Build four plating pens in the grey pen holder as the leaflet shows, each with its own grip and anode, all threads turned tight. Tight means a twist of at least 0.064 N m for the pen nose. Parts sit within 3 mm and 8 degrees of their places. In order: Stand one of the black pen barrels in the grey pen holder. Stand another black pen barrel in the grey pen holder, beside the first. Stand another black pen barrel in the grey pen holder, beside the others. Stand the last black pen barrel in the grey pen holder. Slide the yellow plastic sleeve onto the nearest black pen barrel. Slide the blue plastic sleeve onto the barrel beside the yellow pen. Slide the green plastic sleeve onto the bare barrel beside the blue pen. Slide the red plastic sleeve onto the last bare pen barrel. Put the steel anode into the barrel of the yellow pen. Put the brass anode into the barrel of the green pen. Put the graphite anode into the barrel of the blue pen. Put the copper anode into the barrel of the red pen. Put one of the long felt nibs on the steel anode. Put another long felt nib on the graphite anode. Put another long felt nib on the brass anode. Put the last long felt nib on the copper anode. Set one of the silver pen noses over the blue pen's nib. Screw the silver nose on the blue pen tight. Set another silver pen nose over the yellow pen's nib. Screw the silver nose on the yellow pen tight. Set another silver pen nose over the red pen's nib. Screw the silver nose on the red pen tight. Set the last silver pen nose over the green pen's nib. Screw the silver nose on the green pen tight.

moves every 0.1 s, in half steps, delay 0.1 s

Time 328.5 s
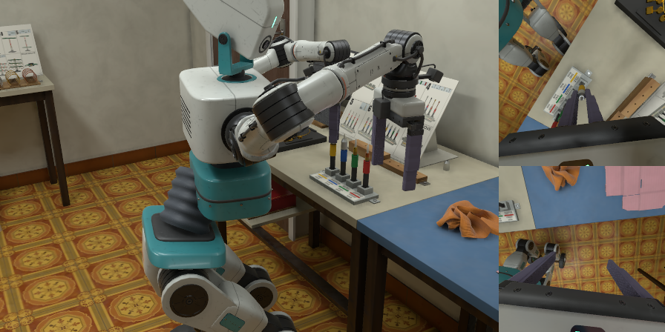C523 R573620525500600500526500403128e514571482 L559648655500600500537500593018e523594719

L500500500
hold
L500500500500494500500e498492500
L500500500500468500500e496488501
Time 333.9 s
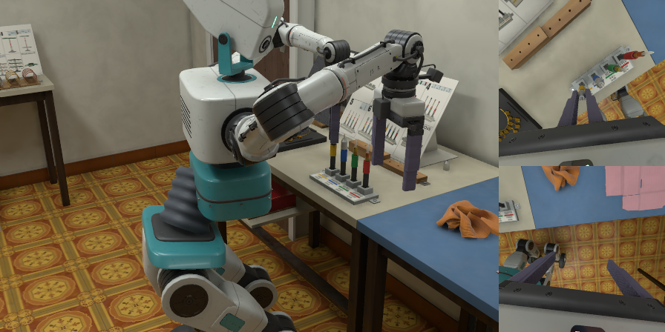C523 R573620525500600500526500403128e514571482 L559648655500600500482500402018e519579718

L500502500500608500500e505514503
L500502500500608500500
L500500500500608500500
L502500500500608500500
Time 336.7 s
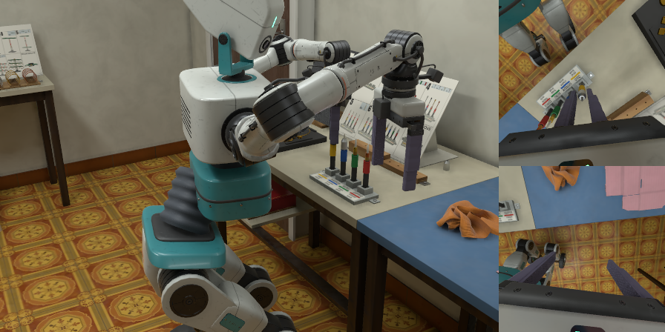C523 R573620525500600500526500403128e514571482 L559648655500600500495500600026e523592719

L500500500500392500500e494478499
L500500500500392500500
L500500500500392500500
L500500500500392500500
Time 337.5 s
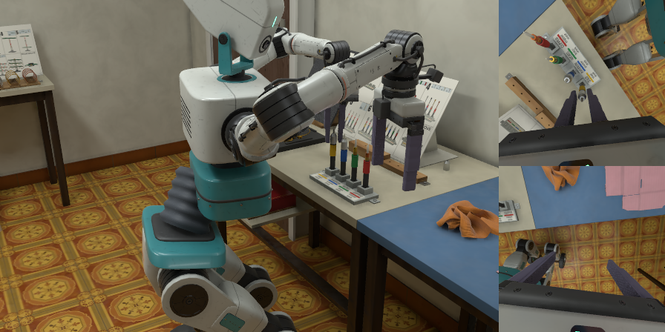C523 R573620525500600500526500403128e514571482 L559648655500600500401500489026e520585719

L500500500500392500500
L500500500500392500500e493476495
L500500500500392500500
L500498500500392500500
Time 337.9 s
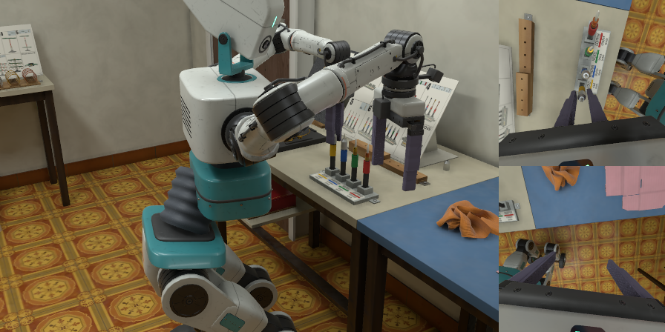C523 R573620525500600500526500403128e514570482 L559648655500600500440500420026e519581718

L500500500500392500500
L500500500500392498500e491476493
L500500500500392500500
L500498500500392500500
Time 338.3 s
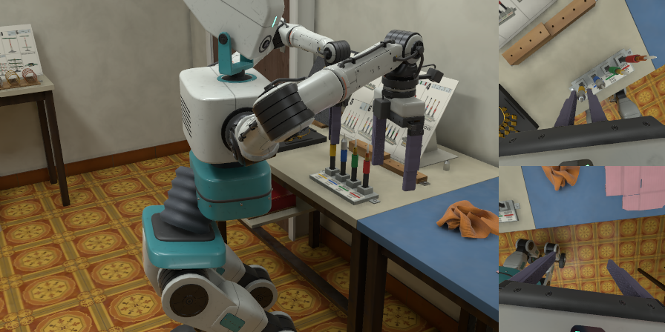C523 R573620525500600500526500403128e514571482 L559648655500600500518500402026e518576717

L500500500500394500500e490474489
L500500498500394500500
L500500500500392500500
L500500500500394500500
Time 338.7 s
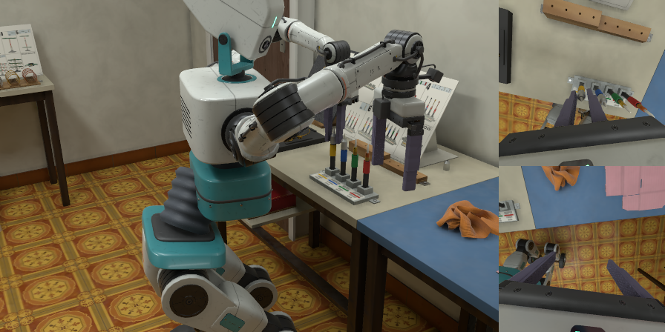C523 R573620525500600500526500403128e514571482 L559648654500600500589500454026e515570714

L500500500500406500500
L500500500500424500500
L500500500500456500500
L500500500500484500500
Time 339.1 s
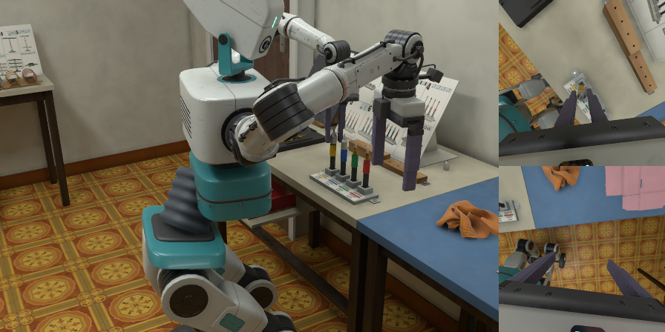C523 R573620525500600500526500403128e514571482 L560648655500600500599500513026e514567713

hold
L500500500500500500474
hold
hold
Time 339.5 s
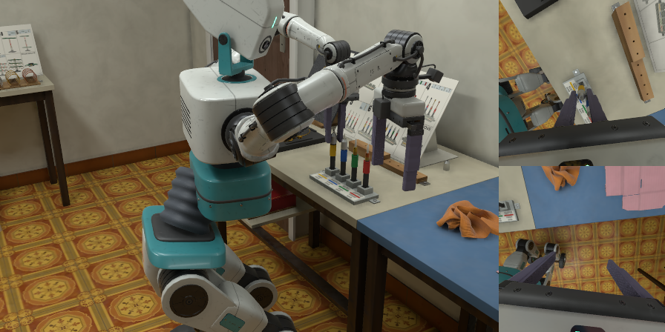C523 R573620525500600500526500403128e514571482 L560648655500600500598500520026e514566713

hold
hold
hold
L500500500500532500500e500502502
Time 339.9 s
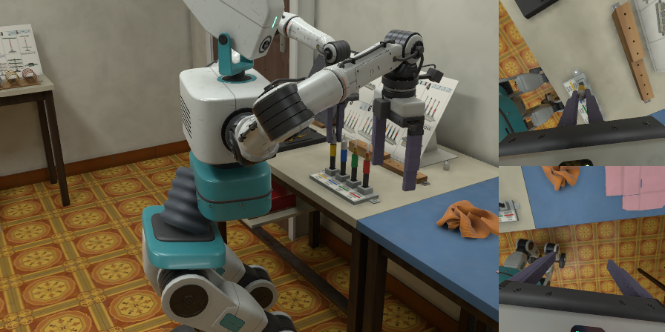C523 R573620525500600500526500403128e514571482 L559648655500600500598500520018e514566713

L500500500500566500500
L500500500500586500500
L500500502500598500500
L500500502500604500500
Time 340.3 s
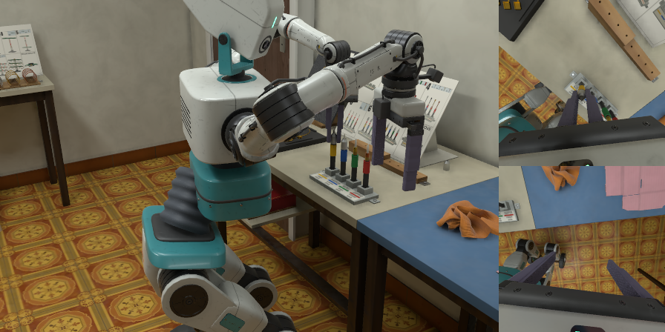C523 R573620525500600500526500403128e514571482 L559648655500600500598500479018e515569714

L500500500500606500500
L502500500502606500500e507518507
L502500500500606498500
L500500500500606498500
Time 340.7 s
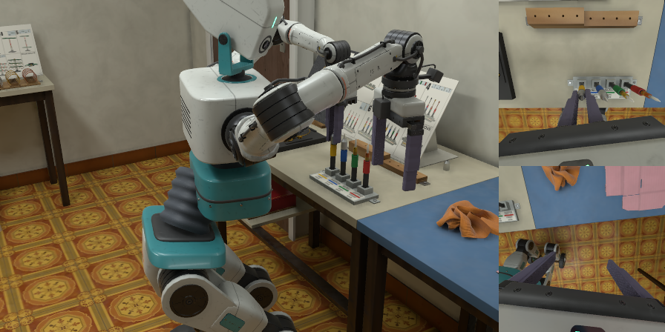C523 R573620525500600500526500403128e514571482 L559648655500600500553500415018e517574716

L500500500500606498500
L502500500500606500500e507516505
L502500500500606500500
L502500500500606500500
